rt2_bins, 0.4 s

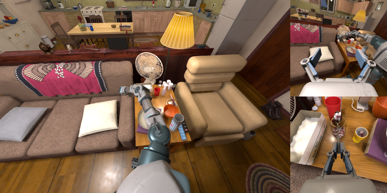R 329 -733 92, -66 -46 -59, -58 81 1, 8. L 476 193 531, 6 -100 -7, -98 -7 17, 96. Base. Head -72 50. Camera 63 -76 915, 19 -61 -77, -95 -31 0

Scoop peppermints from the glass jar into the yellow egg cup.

0 128 128 128 127 128 128 255 128 128 128 128 128 128 0 128 128 128 128 128
